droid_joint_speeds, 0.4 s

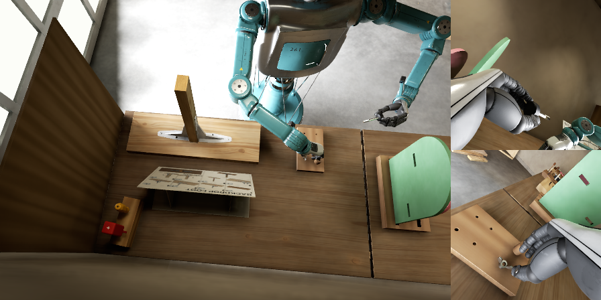R joints 85 19 -82 65 101 -58 -41, 575 -25 91, 0 0 -100, 18 98 0, 27, tips 15 26 125, 21 68 125, 4 68 125. L joints 64 76 -84 108 57 39 85, 499 230 258, 18 -98 0, -89 -17 -42, 22, tips 15 -27 124, 21 -65 125, 4 -62 126. Torso joints 290. Base. Camera 943 -428 1294, -33 4 -94, 9 100 1

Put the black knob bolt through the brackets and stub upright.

[-0.15, 0.01, -0.02, 0.03, -0.08, 0.13, -0.05, 0.72, 0.000, 0.000, 0.000, 0.000, 0.000, 0.000, 0.000, 0.000, 0.000, 0.00, 0.00, 0.00, 0.00, 0.00, 0.00, 0.00, 0.92, 0.000, 0.000, 0.000, 0.000, 0.000, 0.000, 0.000, 0.000, 0.000, 0.000, 0.000, 0.000, 0.000]
